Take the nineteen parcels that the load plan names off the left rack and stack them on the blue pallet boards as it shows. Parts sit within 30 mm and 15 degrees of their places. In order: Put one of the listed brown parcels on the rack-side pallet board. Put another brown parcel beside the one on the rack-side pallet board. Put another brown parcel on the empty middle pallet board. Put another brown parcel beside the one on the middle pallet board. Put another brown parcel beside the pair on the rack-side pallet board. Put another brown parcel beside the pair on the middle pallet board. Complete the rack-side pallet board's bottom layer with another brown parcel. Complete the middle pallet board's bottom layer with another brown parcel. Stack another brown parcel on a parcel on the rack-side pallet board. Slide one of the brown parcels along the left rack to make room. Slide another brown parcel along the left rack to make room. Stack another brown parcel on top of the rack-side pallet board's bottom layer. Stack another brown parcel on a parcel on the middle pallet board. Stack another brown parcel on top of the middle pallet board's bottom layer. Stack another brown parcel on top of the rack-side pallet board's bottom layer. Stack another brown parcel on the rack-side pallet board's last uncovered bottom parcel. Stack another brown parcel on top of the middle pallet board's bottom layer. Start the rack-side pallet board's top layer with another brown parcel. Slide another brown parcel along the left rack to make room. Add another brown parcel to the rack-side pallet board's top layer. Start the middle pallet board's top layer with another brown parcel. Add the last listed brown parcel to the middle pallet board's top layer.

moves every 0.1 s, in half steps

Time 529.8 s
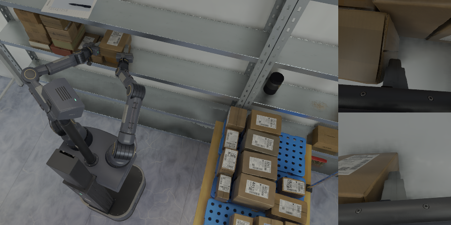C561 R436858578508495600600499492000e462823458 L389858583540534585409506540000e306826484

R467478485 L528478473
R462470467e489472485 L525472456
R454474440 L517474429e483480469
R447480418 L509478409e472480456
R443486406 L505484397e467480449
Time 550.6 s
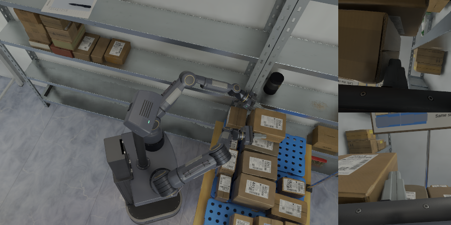C561 R657874415600496491491498400000e573824366 L661874461585534459542505591000e536831488

R495506525 L498510472
R495504521502496497500 L495508468
R494502520 L495504465
R495500518 L495504465
R495498518500494500500
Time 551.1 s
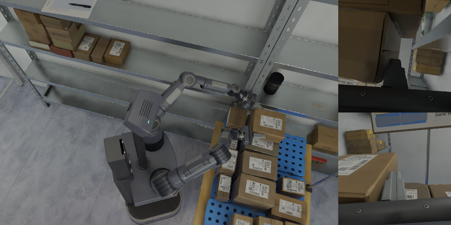C561 R657876416599495491491499400000e573826368 L661876462585533459542506591000e536833489

hold
hold
R495498511 L497500476499504502500
R497496505 L495500489500498500500
R496496499 L494500501500492500500
R497494493 L492498512500492500500
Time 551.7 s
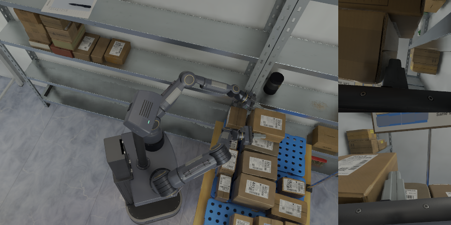C561 R657876415600495492492499400000e573826367 L661876463587533463538505592000e535833489

R497494493 L473494518500494500500
L449488521
L437486518
L437486518
L438488516
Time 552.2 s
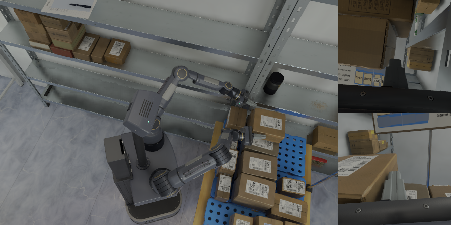C561 R657875415600495493493499400000e573825366 L649873468587533465536505593000e525829496

R500498500 L438486516
R503496517 L449484511
R508494537 L458480508
R512492550 L465480505
R513490555 L464478507
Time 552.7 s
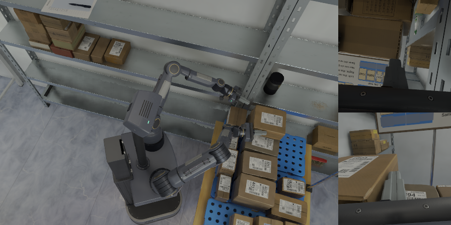C561 R659874422600495492492499400000e573828370 L637869471587533465536505593000e513824501

R512490554 L463478508
R509492547 L466480508
R500494524 L477486501
R489494502
R457492499 L495498497
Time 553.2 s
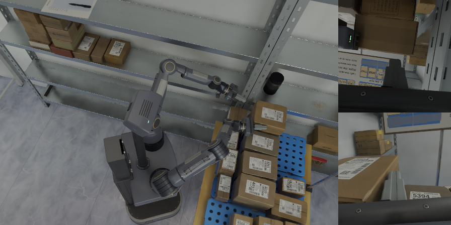C561 R659873429600495493493499400000e573832375 L631866473587533464536506593000e506820502

R426488510e478468511 L493498500
R405484518 L487496501
R404484519 L487496501
R408484517501500503500 L489494498
R417478516502498508500 L491490499500502500500
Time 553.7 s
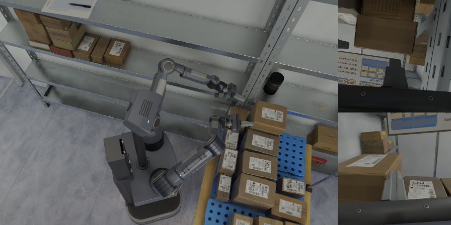C561 R637870434600496494494499400000e566823378 L629866473587533464536506593000e504820502

R431464509505494518500 L488478499500504500500
R450454502507490529500 L487466501500504500500
R457448499506488533500 L487458498500504500500
R457448499506488533500 L488458497500506500500
R453450502508488534500 L487460498500506500500
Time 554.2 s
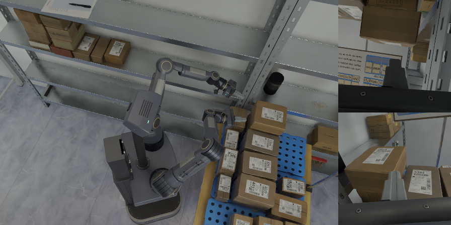C561 R624858436598522503503504400000e561809367 L626857474586533460540506591000e502814499

R457452502507488532500 L488462499500504500500
R470466501505492521500 L491474499e496482485
R489486498502496508500 L495490497500502500500
hold
hold
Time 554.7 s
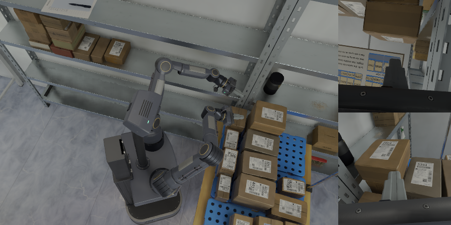C561 R619853436594534509507507401000e558803359 L625853474585534459542506591000e500811497

hold
hold
R498500496
R499500494 L499498497
hold
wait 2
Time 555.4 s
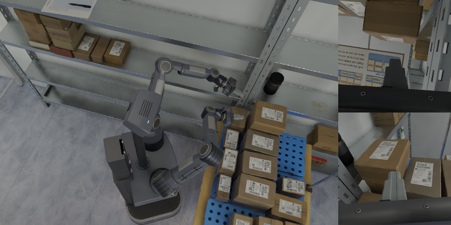C561 R619853436594534509507507400000e558803358 L625853474585533459542506591000e500811497

R498500489502490497500
R500504478502476494500
R500508464501458491500
R501512457503446488500
R497514452503440488500
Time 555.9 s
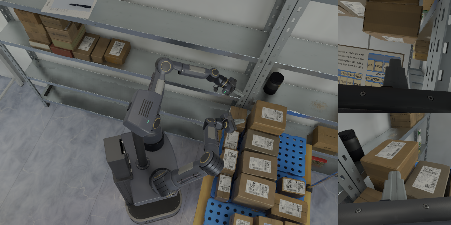C561 R620855430590527534533507406000e557799343 L625853474585533459542506591000e500811497

R494516452502440487500
R493512461502450489500
R493510471500464493500
R496502485501480496500
hold
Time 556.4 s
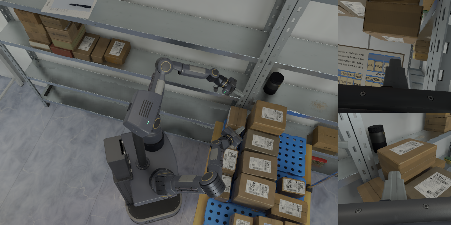C561 R619858422574521564565504424000e556801322 L625853474585533459542506591000e500811497

hold
hold
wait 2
R498498499
R499498502
hold
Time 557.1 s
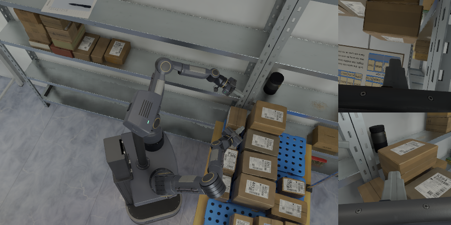C561 R619858422573520565566504425000e557801322 L625853474585533459542506591000e500811497

R498498499
hold
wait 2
L498506492501498503500
L500518483500496507500
L499530470502494511500
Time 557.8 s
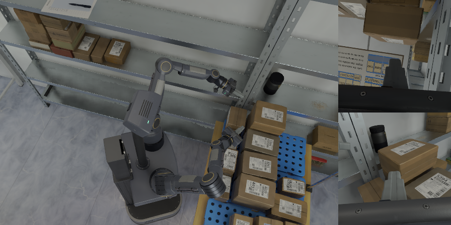C561 R619858422573520565566504425000e557801322 L625855472584535460541507591000e501810496

L497544462501490516500
L493552457502484518500
L488558458504480519500
L481560458505478521500
L473560462506474519500
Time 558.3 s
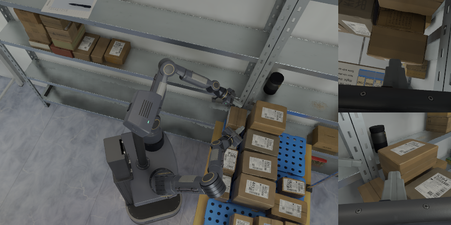C561 R619858422573520565566504425000e557801322 L624869463583549473526510596000e506804488

L467554470507470515500
L459544482508468510500
L452532489508468506500e503464439
L451518498508468498500e497464437
L448506501507468493500e493466439
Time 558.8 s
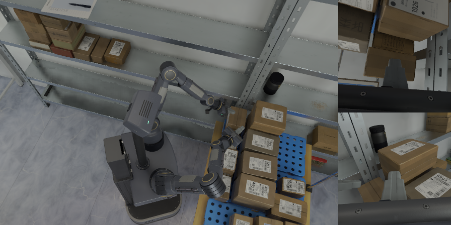C561 R619858422573520565566504425000e557802322 L614879458583556499498505600000e507795473

L447496507505468489500e488470446
L449486511503472485500e486474454
L452482510501476484500e483478462
L454478510501480484500e484482467
L460478509500482483500e484486474
